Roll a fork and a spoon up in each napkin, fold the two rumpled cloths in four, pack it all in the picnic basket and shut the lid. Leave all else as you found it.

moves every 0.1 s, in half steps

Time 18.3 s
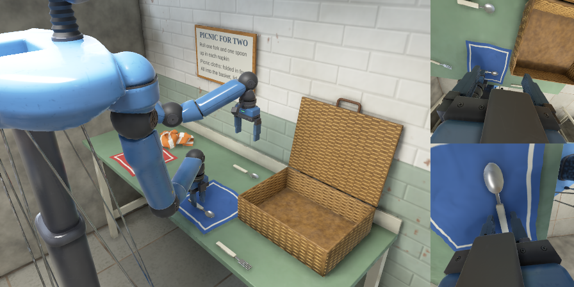C528 R474730545500600500425500434036e453669468 L528655560500600500566500425094e454622543

R512468471
R519476456
R525486443500500500503
R530494432
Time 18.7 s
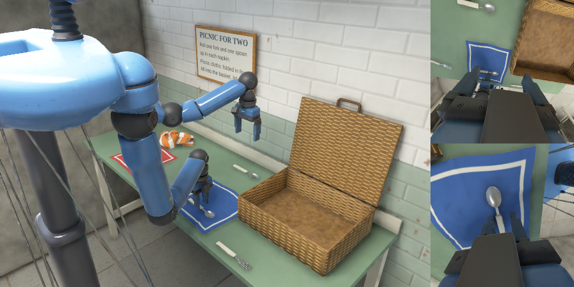C528 R479724534500600500425500434036e452671461 L528655560500600500566500425094e454622543

R533498426500500500504
R535498424
R535498424
R533498424
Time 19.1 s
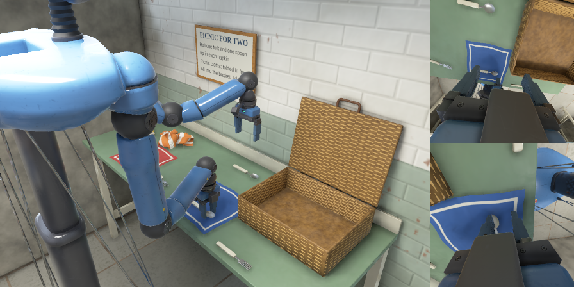C528 R486724520499600501425500434040e449672449 L528655560500600500566500425094e454622543

R533500424498500500503
R533500424
R533498424
R533498424
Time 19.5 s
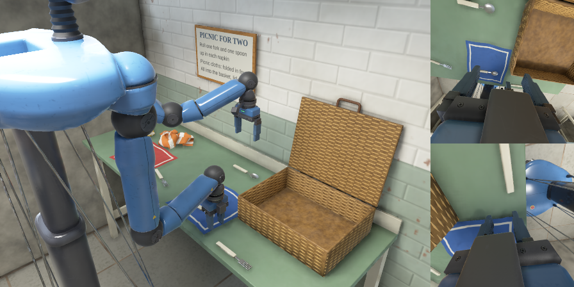C528 R494724503499600500425500434043e444672441 L528655560500600500566500425094e454622543

R533500426
R533506426
R533512430
R529516440
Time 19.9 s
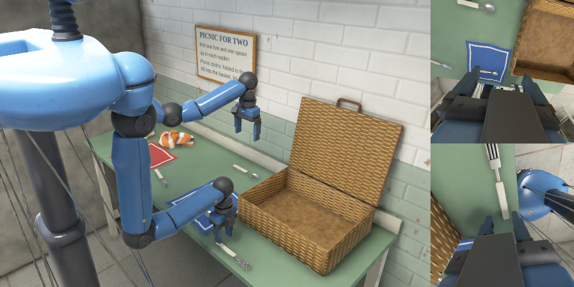C528 R501725486499600500425500434043e438672438 L528655560500600500566500425094e454622543

R525518451
R517516466
R511510479
R505504491
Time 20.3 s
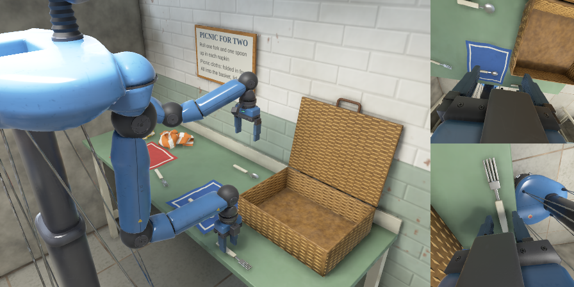C528 R506728478499600500425500434043e436672438 L528655560500600500566500425094e454622543

hold
hold
R500502500
R500508500500500498497
R500514498
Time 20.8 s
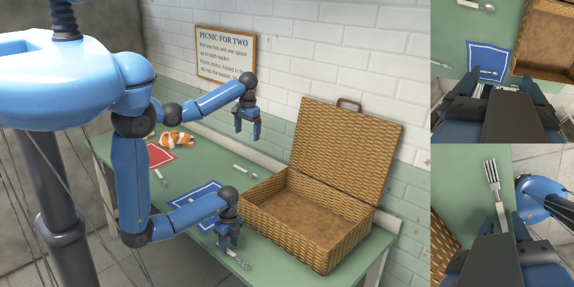C528 R506729478500600500425500434043e436672438 L528655560500600500566500425094e454622543

R500520498
R502522498
R502520498
R502514498
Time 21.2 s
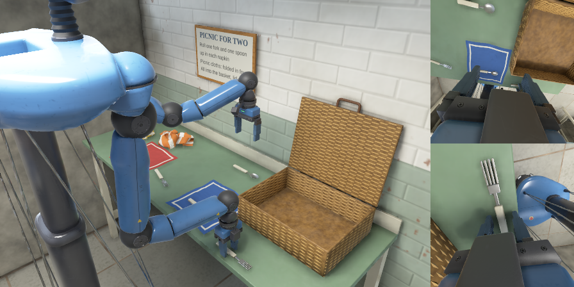C528 R506734477500600500425500434043e436672438 L528655560500600500566500425094e454622543

R502510500
hold
R498500500500500500496
hold
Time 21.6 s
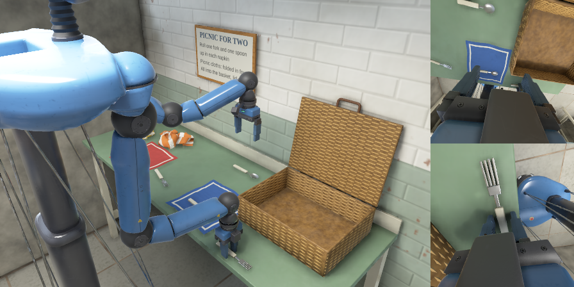C528 R506735477500600500425500434036e436672439 L528655560500600500566500425094e454622543

hold
hold
R500500500
hold
hold
R500500500500500500497
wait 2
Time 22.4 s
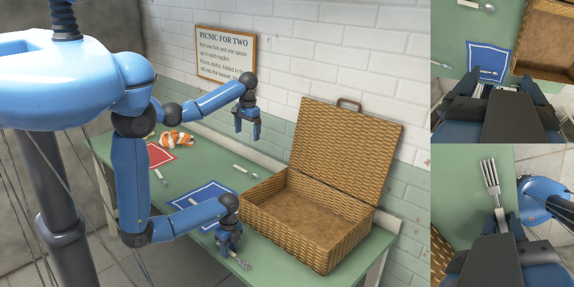C528 R506736477500600500425500434033e436672439 L528655560500600500566500425094e454622543

R500498500500500500497
hold
R500500500500500500497
hold
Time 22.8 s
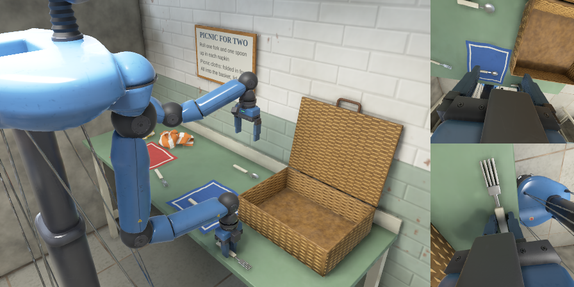C528 R506736477500600500425500434027e436672439 L528655560500600500566500425094e454622543

R500500500500500500497
hold
R498498500500500500497
hold
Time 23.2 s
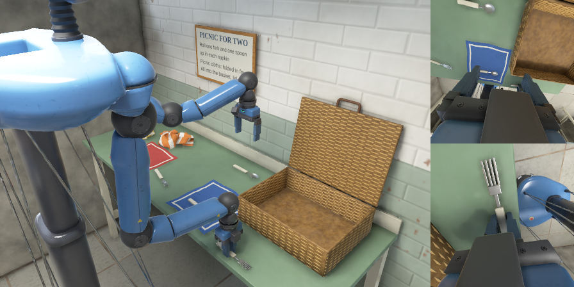C528 R506735477500600500425500434021e436672439 L528655560500600500566500425094e454622543

R500500500500500500497
R500500500
R500500500500500500497
hold
R500500500500500500497
R500500500500500500497
R500500500500500500497
hold
R500500500500500500497
hold
R500498500
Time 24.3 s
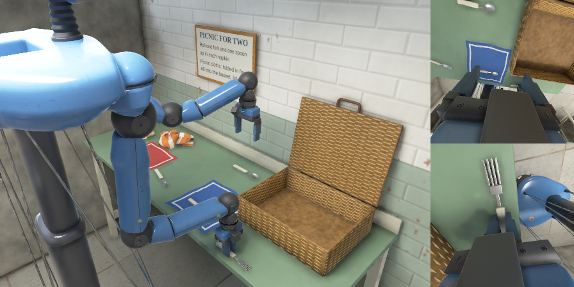C528 R506735477500600500425500434017e436672439 L528655560500600500566500425094e454622543

R500494500
R500488502
R499476504
R499466506
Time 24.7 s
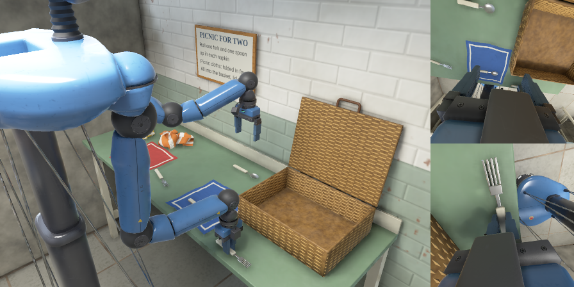C528 R506732478500600500425500434017e436672439 L528655560500600500566500425094e454622543

R494464515
R490466527
R483472544
R477480557
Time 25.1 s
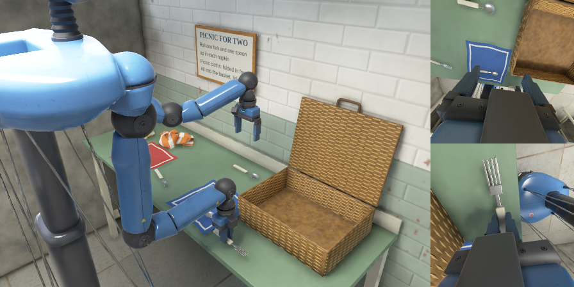C528 R503725486501600500425500434017e438672438 L528655560500600500566500425094e454622543

R474488569
R473494575
R471496577
R468496578
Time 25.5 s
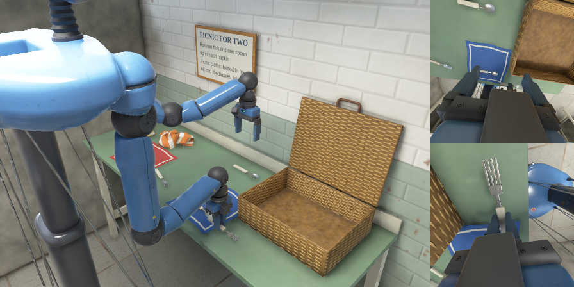C528 R497723502501600500425500434017e444672441 L528655560500600500566500425094e454622543

R468496578
R468496578
R468496578
R467496576
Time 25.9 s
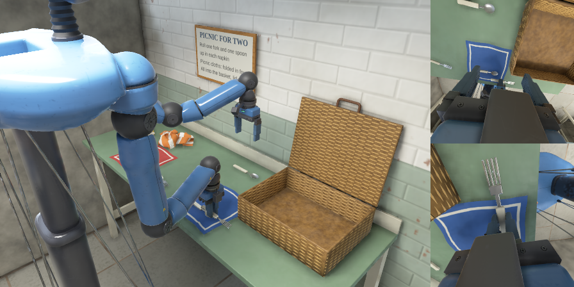C528 R490723520501600500425500434017e450672449 L528655560500600500566500425094e454622543

R465500574
R461504573
R457508573
R458510569
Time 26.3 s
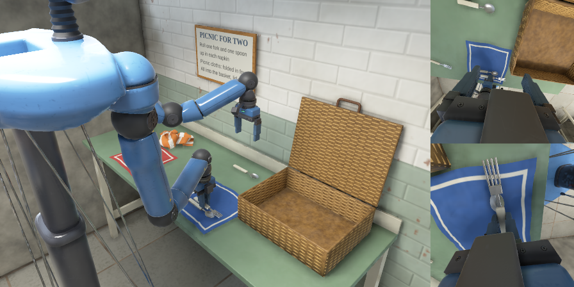C528 R482724534501600500425500434017e453671460 L528655560500600500566500425094e454622543

R461508559
R467506548
R477506535
R487502520
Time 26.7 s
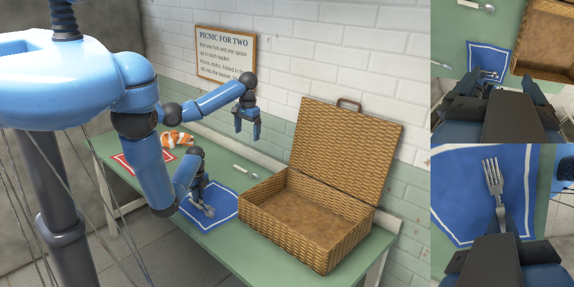C528 R474726546500600500425500434017e453669468 L528655560500600500566500425094e454622543

R495500509
hold
hold
hold
R498502500
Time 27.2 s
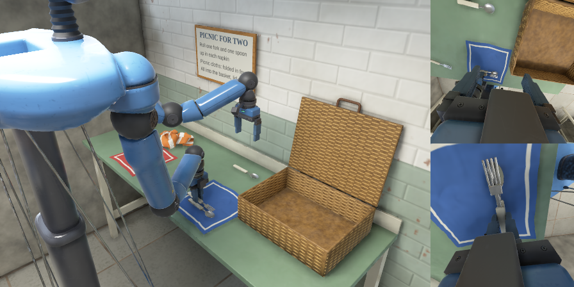C528 R474726546500600500425500434017e453669469 L528655560500600500566500425094e454622543

R498506500
R500510500
R500510500
R500510498
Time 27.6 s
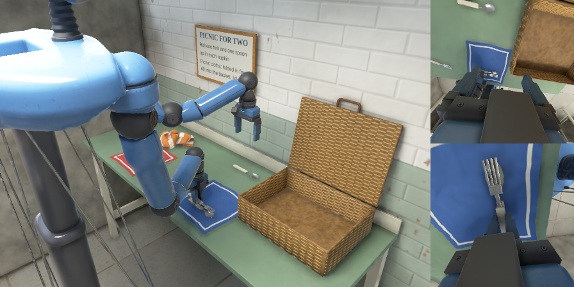C528 R474728546500600500425500434017e453669469 L528655560500600500566500425094e454622543

R500510498
R500508500
R500504502
R500504500
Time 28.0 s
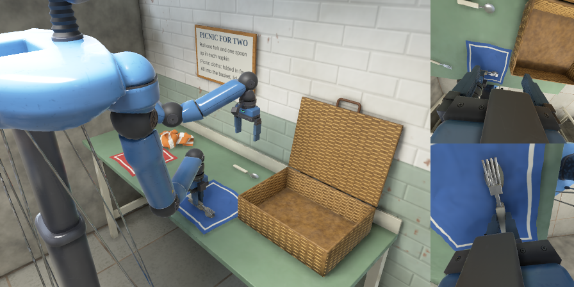C528 R474730546500600500425500434017e453669469 L528655560500600500566500425094e454622543

R500506500
R500506500
R500506500
R498506500
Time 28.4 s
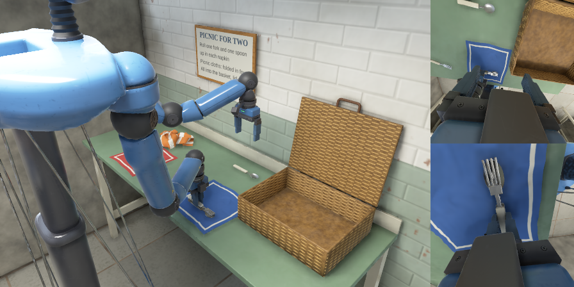C528 R474731546500600500425500434017e453669469 L528655560500600500566500425094e454622543

R498506500
R500506500
R500506498
R500506498
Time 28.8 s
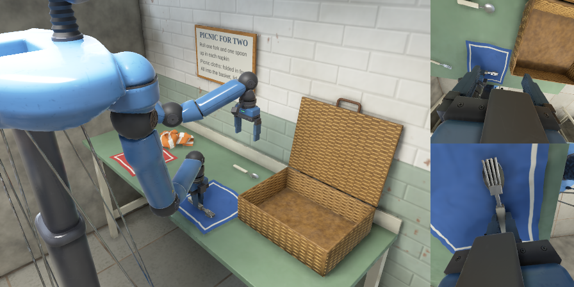C528 R474733546500600500425500434017e453669469 L528655560500600500566500425094e454622543

hold
R500500500
hold
hold
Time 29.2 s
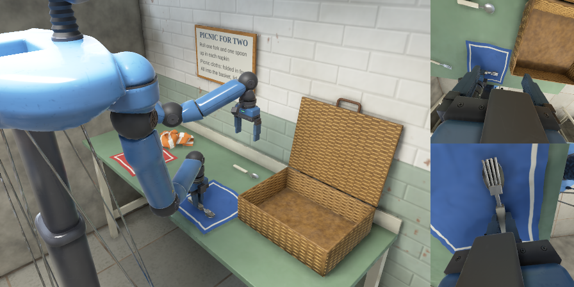C528 R474733546500600500425500434017e453669469 L528655560500600500566500425094e454622543

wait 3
R498500498500500500519
hold
R500500500
hold
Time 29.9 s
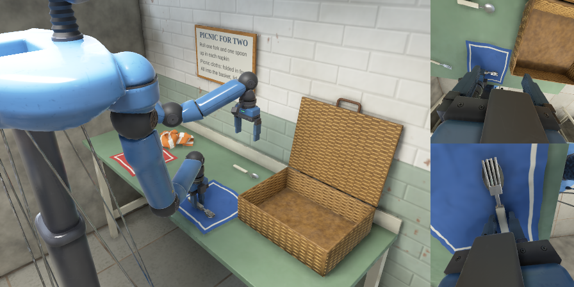C528 R474733546500600500425500434036e453669469 L528655560500600500566500425094e454622543

hold
hold
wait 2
R500496500 L495506505500502498500
R500492500 L490514513502506498500
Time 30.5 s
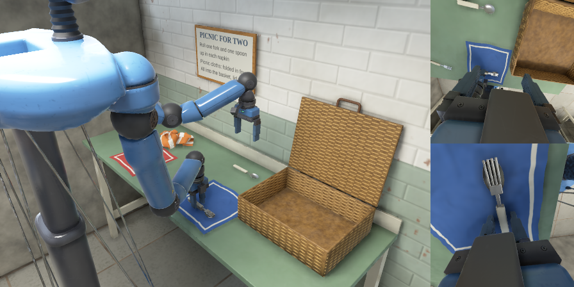C528 R474732546500600500425500434036e453669469 L528656560500600500566500425094e454623543

R500486500 L482524526505510497500
R500480500 L477534535507514495500
R500476500 L469546546509520493500
R498474500 L464552551509524493500
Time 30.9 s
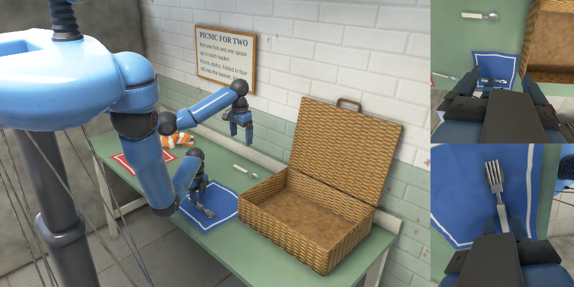C528 R474728546500600500425500434036e453669469 L522665569505600505555502416094e448632545

R501476496 L463552547507524493500
R501478490 L460550541507524495494
R502484484 L455546528507526497500
R505490479 L453544517506528499488
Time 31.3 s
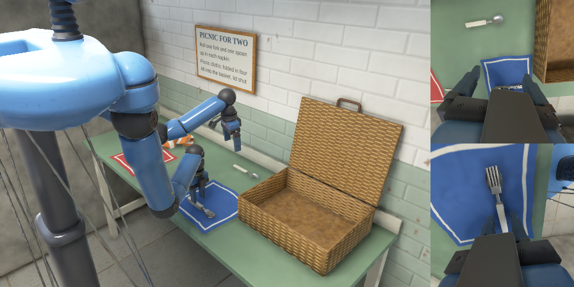C528 R474724544500600500425500434036e453669467 L512676577510599509537504407094e437644547

R506496473 L452542509506530501500
R505500466 L449540505504530503487
R505500466 L447538502503530505500
R507500467 L447540502503530505494
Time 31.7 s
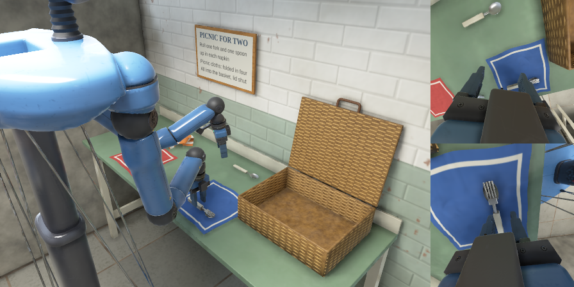C528 R476723538500600500425500434036e452671461 L503684578511599509517508402075e427653545

R507500469 L449540505504530503500
R507500469 L449540505504530503494
R507500469 L449538503503530505500
R507500467 L449538503503530505494
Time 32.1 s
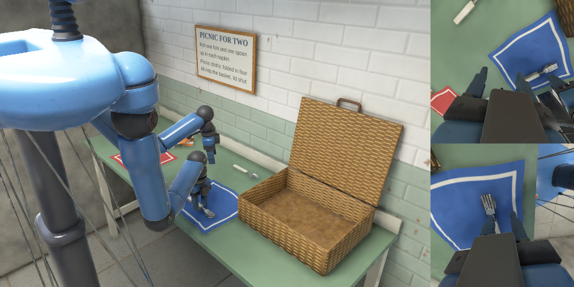C528 R478723530500600500425500434036e450672455 L490694579510599510490511401058e416661543

R505500466 L449540503502530502500
R505500468 L447540502502530502495
R505500468 L447538500504528503500
R504500472 L451538493503528505495
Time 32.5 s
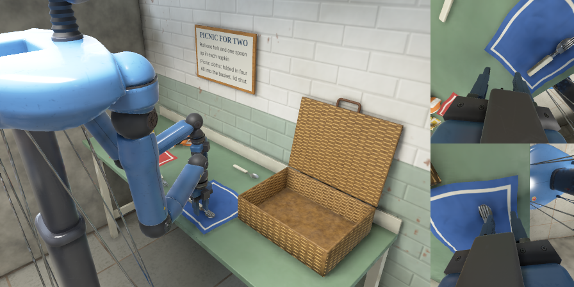C528 R479724522500600500425500434036e449672449 L478703579510599509468512406047e405666540

R503502476 L450540481501528504500
R503504480 L450540466499526504500
R500506484 L452540453497524506500
R499506490 L454540443497524508494
